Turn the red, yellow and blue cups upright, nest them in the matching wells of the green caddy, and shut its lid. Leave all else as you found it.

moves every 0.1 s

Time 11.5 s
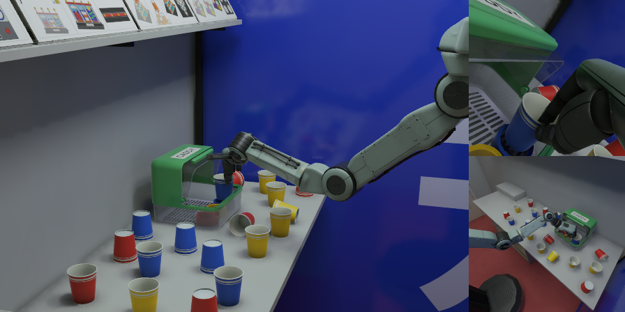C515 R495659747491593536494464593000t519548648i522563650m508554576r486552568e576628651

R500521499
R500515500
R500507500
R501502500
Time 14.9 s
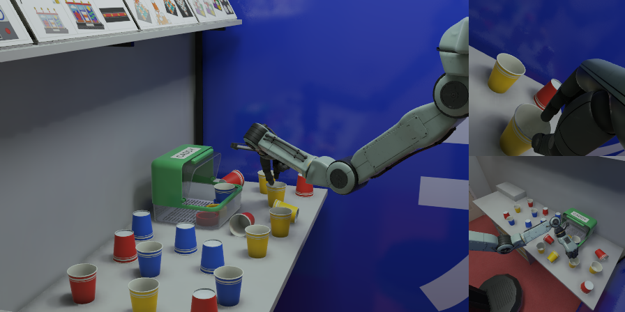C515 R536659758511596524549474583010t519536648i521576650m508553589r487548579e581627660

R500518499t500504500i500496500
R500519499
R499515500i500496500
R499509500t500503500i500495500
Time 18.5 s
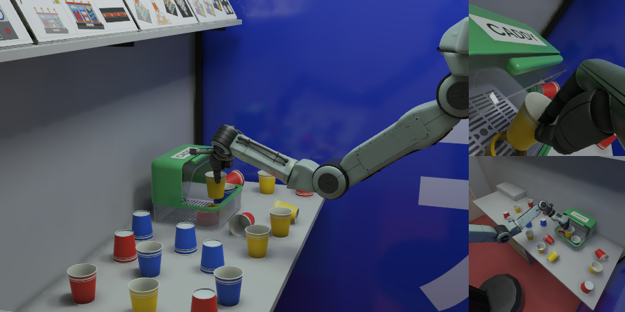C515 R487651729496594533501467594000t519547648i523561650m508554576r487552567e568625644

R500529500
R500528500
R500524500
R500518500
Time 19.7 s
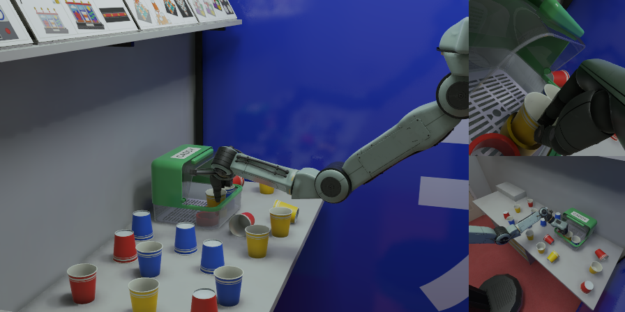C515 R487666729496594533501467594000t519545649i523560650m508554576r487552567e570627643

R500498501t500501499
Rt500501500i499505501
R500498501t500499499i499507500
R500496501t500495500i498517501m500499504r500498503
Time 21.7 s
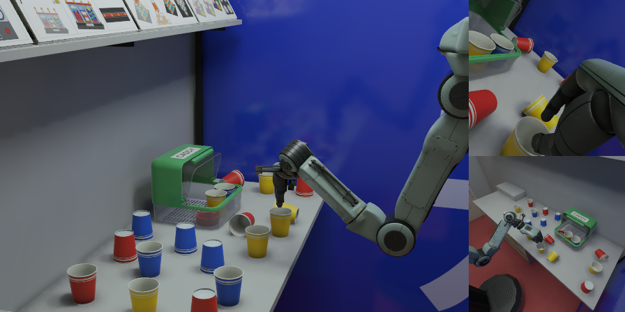C515 R536656690497596528500472596009t519536649i521576650m508552589r487549579e609656620

R509512495
R503507498499500499500
hold
hold
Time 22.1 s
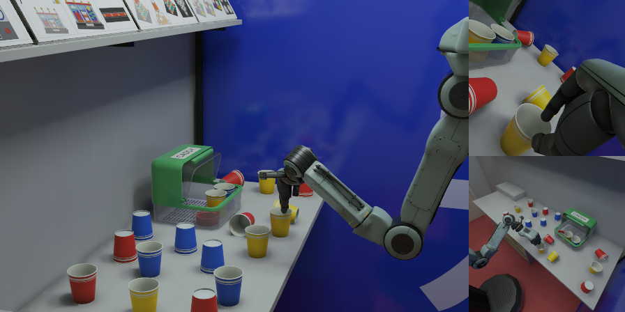C515 R538659689498596526500474596009t519536649i521576650m508552589r487549579e612657619

hold
R500509501t500503500i500498500
R501517501t500504500i500496500
R501518500t500504500i500496500
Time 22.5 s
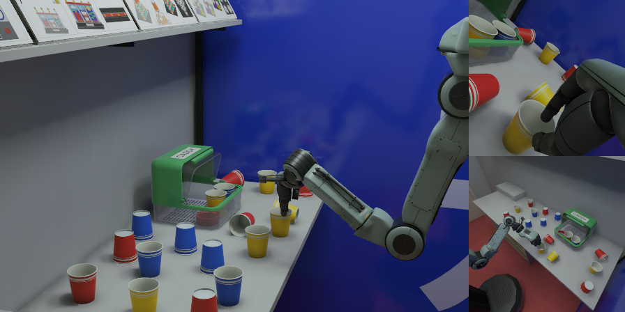C515 R538663689498597526500474597006t519538649i521575650m508552589r487549579e614657618

R500514500t500504500i500496500
R500510500t500504500i500496500
R500505500t500504500i500495500
Rt500504500i500495500
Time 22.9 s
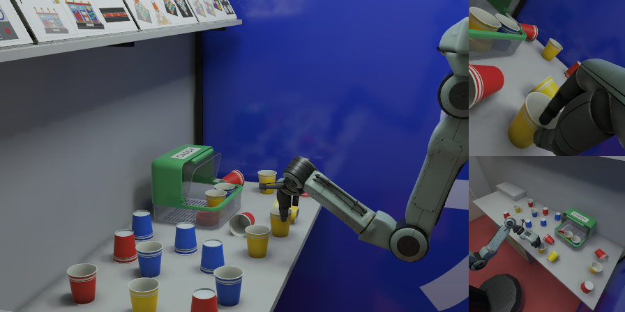C515 R538667689498597526500474597000t519543649i521569650m508552589r487549579e616658618

Rt500504500i501495500
Rt500504500i501495500
Rt500504500i501496500
Rt500504500i500497500
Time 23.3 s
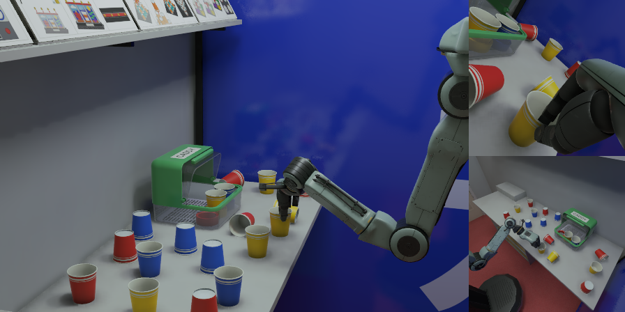C515 R538667689498597526500474597000t519547649i522564651m508552589r487549579e616658618

R500499500t500503499i500496499
R500492500t501506497i501492497m500500497r500500497
R497484502t501509496i502489495m500500496
R490476507500499500500i501491496r500500496
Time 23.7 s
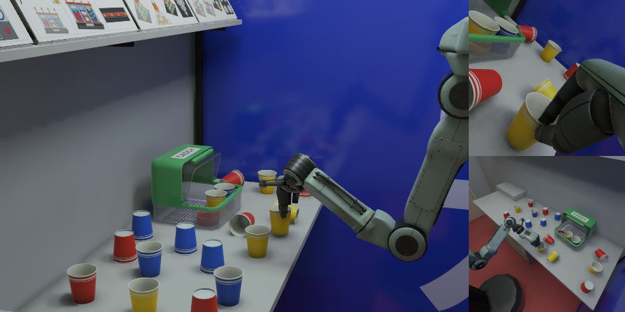C515 R538664689498596526500474596000t519548648i522562650m508552587r487549577e614657618

R482472514500498500500t501510497m500500496r500500497
R471471522500496500500m500500496r500500497
R463472529500495500500m500500496r500500497
R460474534500496500500m500500496r500501497
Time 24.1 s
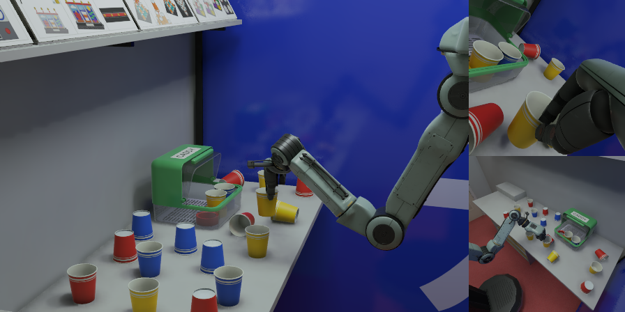C515 R529653697497597526496474596000t519549648i522563650m508552582r487549574e600652626

R458477537500496500500
R458480538500495500500m500500496r500501497
R457482538501495501500
R458487536501495501500i502490497m500501497r500501497
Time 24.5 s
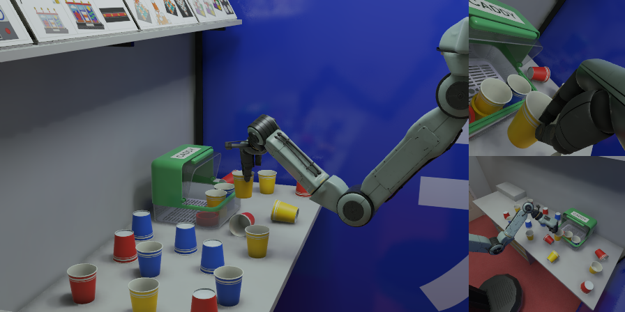C515 R508643715496597525489475596000t519549648i522563650m508552577r487550570e583640638

R459492533501496501500
R463498527501497502500
R469503520501497502500
R477507513
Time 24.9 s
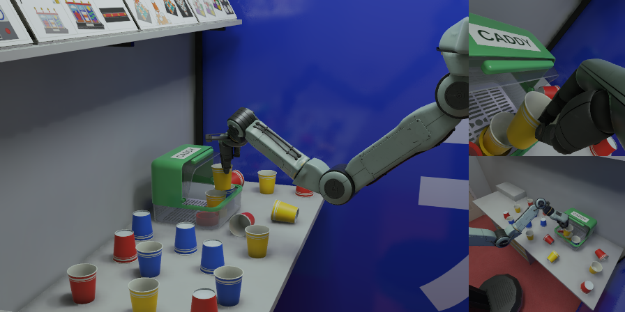C515 R492641728495597525485474595000t519549648i523563650m508553576r487551568e573628646

R485508508500499501500
R492506503500499501500
hold
hold
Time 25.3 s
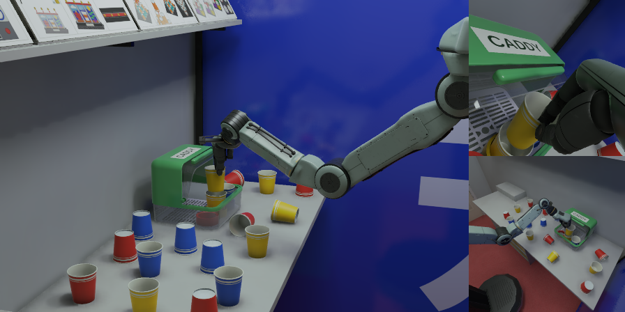C515 R488643730494597525484474595000t519548648i523563650m508553576r487551568e571625647

hold
R502501498504499502500
R503504496507499504500
R503512496506500503500
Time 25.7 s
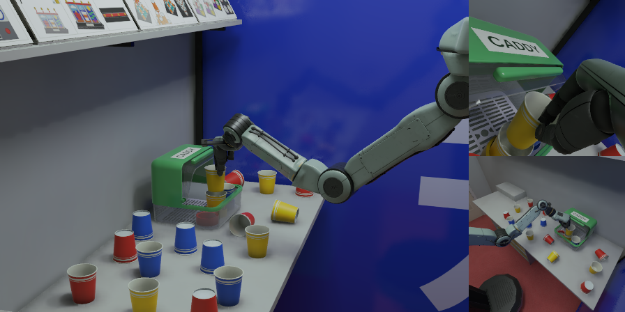C515 R488644729491595530484469594000t519548648i523563650m508553576r487551568e573629645

R501519499
R499523500
R500525500
R500524500
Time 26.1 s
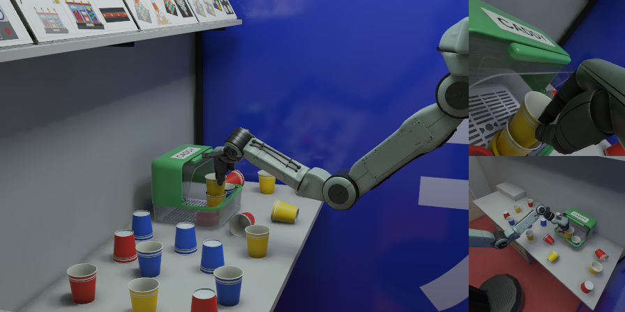C515 R488653729490594532484467593000t519548648i523563650m508553576r487551568e576632643

R500521500
R500517500t503509497m500501500r500501499
R500513500
R500507500
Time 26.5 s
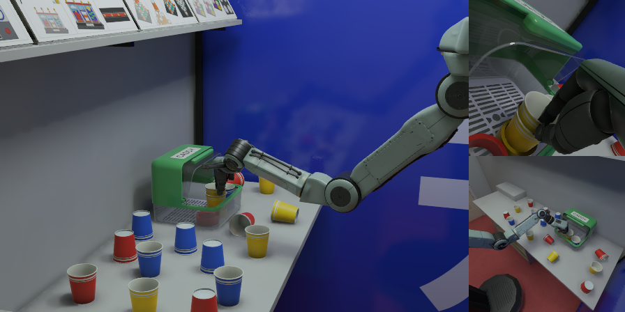C515 R488661729490594532484466593000t520548648i523563650m508554576r487552567e577633643

hold
hold
R500500499t501507498i500493498
R500501500t500502499i500498499
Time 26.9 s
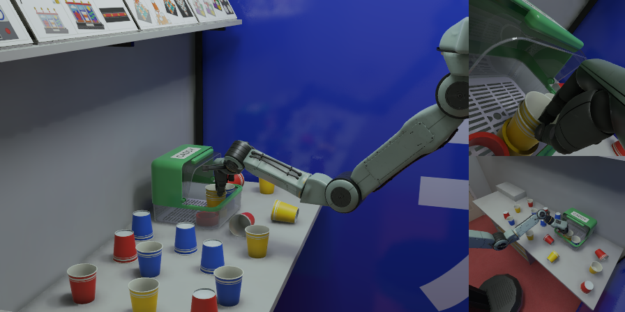C515 R488662729490594532484466593000t520548648i523563650m508554576r487552567e577634643

Rt500499500i501500500
Ri501501500
R500499500t500499500i500501500
R500498501
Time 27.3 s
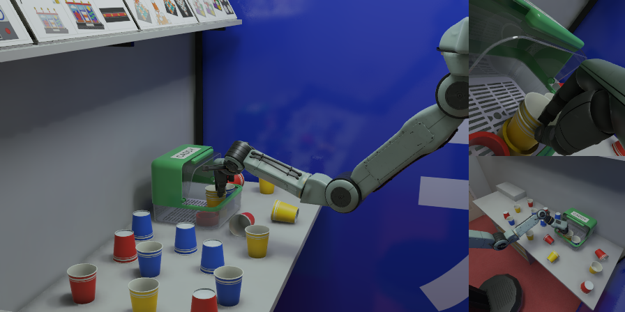C515 R488662729490594532484466593000t519547648i523564651m508554576r487552567e577634643

R500497502t501497500i500503499
R500496502t501493500i499508499m500499504r500499504
R500487500t500490500i498511500m500498508r500497507
R501478497m500499505r500497509
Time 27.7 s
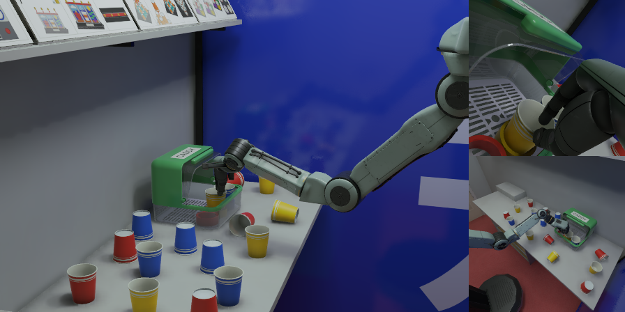C515 R488659730490594532484466593003t520540648i522571650m508553580r487550571e577633643

R505477491499498499500m500497505r500498508
R510482483499497499500m500498505
R516487470499496499500r500500503
R521491458499494499500i500501500
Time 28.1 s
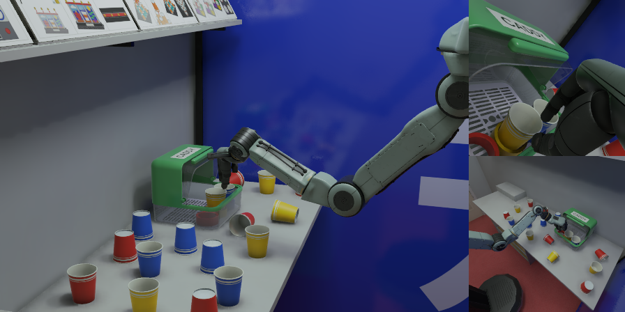C515 R492651722489594531480467592008t520536648i521576650m508550586r487548579e580637640

R526495448499493499500m500501502r500500501
R528498442498493499500
R528500439498493498500
R528502439498493498500m499501502
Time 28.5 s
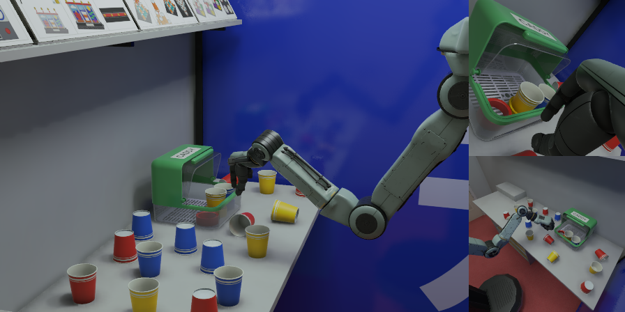C515 R502649701487595529471469590009t520536648i521577650m508551588r487548579e593648627

R527504439498493498500
R526506439498494498500
R526507440498494498500
R525509443498493498500
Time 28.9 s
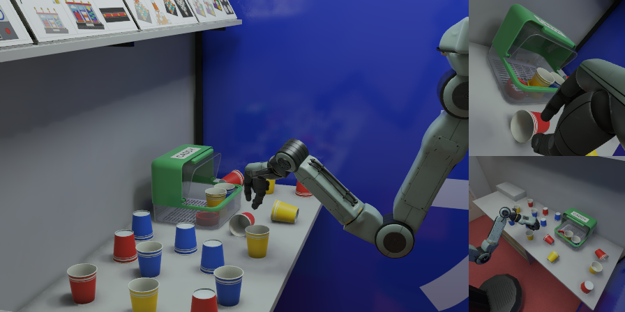C515 R515651670485595526460470587010t520536648i521577650m508552590r487548579e607656616

R521512451497494498500
R516514461497495498500
R510516475498496498500
R505516487499498499500
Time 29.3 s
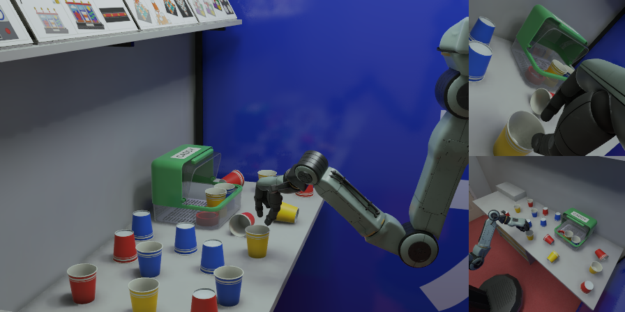C515 R522656653485596523453473584010t520536648i521577650m508552590r487548579e619659611

R502510495
hold
hold
hold
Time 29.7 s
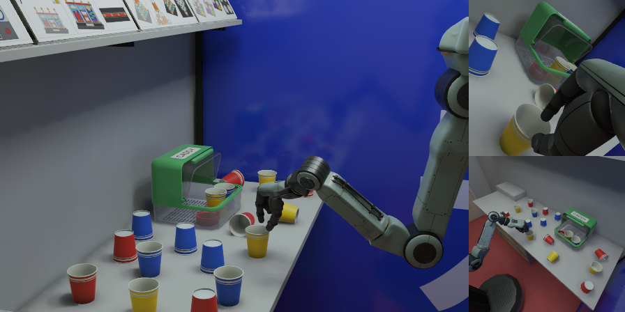C515 R523659651485596522453474584010t520536648i521577650m508552590r487548579e621659611

R500509500t500502500i500496500
R500518500t500504500i500495500
R500519500i500495500
R500514500t500503500i501494500
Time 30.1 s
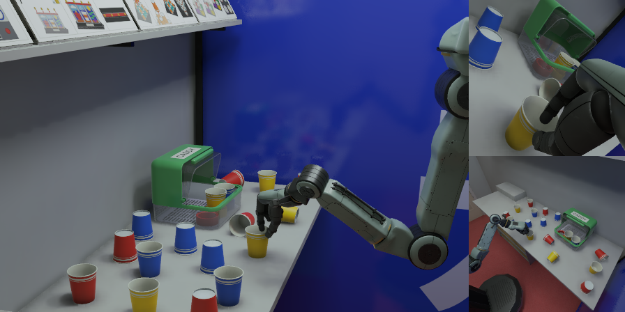C515 R523666651486597522453474584004t520539648i521572650m508552590r487548579e624660610

R500509500t500503500i501495500
R501505500t500503500i501494500
Rt499503500i500494500
Rt499503501i500495500
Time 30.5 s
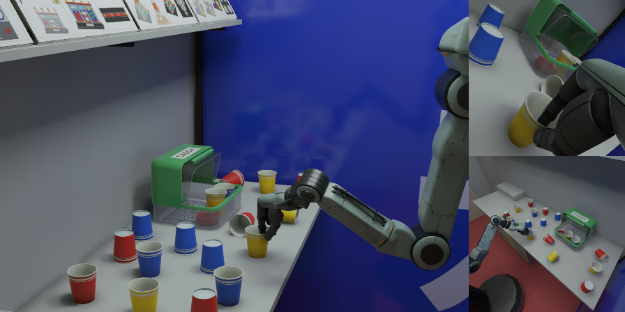C515 R523667651485597522453474584000t519543648i522565651m507552590r487548579e625660610

Rt500503500
Rt500504500
Rt500506500
R500499501t500503500
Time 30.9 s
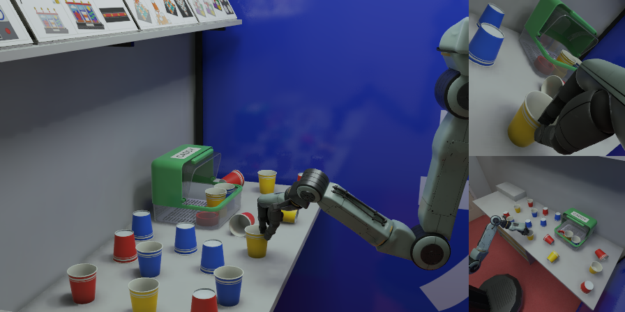C515 R523667651485597522453474584000t519546649i522563651m507552590r487548579e625660610

R499492502t501502499i501494499m500500499
R498483504500500501500t501505498i502490497m501500497r500501497
R495475513500502503500t501509497i502488496m501500496r500500496
R492471525501505504500t501510497m500500496
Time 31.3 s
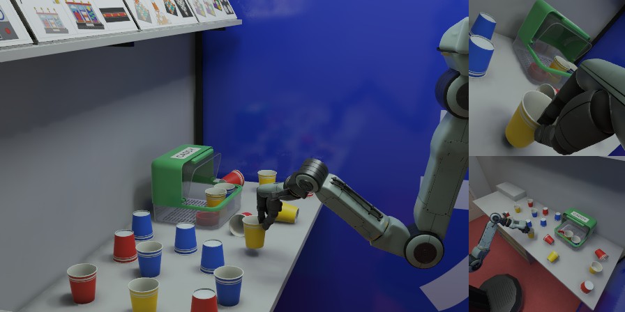C515 R521659656483596522455472585000t519546649i523560650m508552587r487549576e622659611

R488469537501506505500t501511496m500500496r500500497
R485469546501506506500m500500496r500500497
R483471552501506506500m500500496r500500497
R483475554502506506500t502511497m500500496r500501497
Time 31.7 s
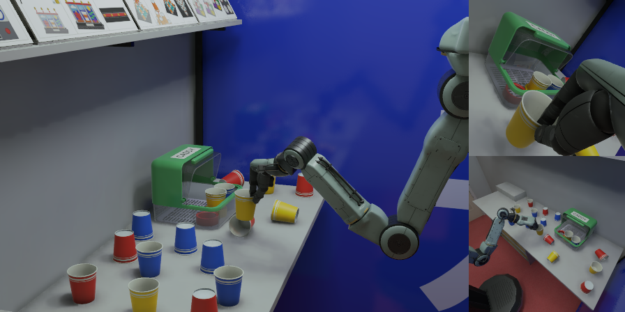C515 R514646677477594525466468588000t519546648i523560650m508552581r487549573e609656617

R482479556502507507500m500500496r500501497
R482482557502507507500
R481486557502506507500m500501497r500501497
R480491557502506507500
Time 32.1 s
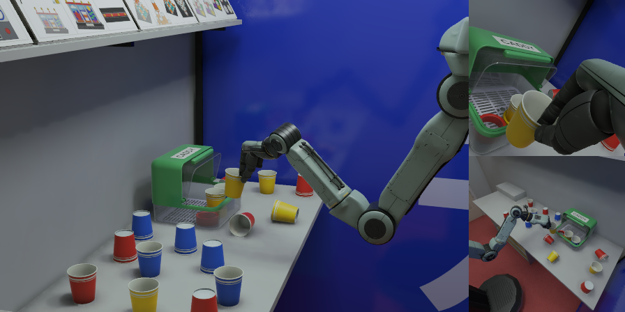C515 R506639702471591529477464590000t519546649i523560650m508553577r487550569e597650628

R479496555502507507500
R479501551502507508500m500501499r500502499
R480506541502506507500
R482510531502505506500
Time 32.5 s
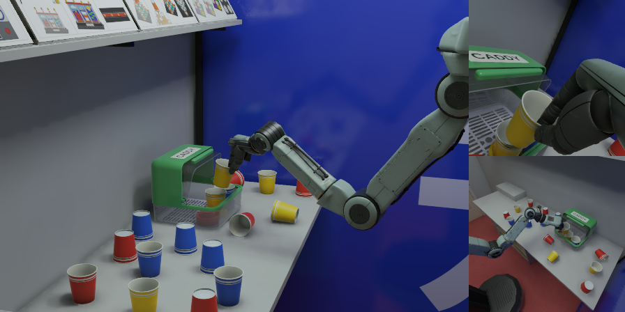C515 R497640723466588534490461591000t519546649i523560650m508554576r487552568e590644638

R485511520502504505500
R488510510502503503500
R493506504
R497502500
